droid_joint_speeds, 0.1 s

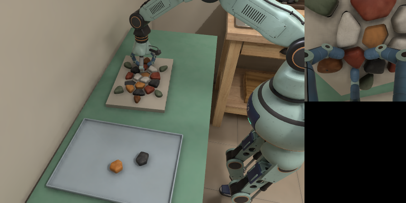R joints 22 56 69 2 51 -55, 579 -242 24, 0 0 -100, 85 52 0, 39, tips 0 -30 133, 23 12 133, -24 13 133. Torso joints 322. Base. Camera 418 768 765, 9 -72 -69, -99 -10 -1

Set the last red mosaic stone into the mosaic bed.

[0.00, 0.00, 0.00, 0.00, 0.00, 0.00, 0.82, 0.000, -0.016, 0.011, 0.029, 0.011, 0.019, -0.032, 0.019, 0.025, 0.000, 0.000, 0.000, 0.00]
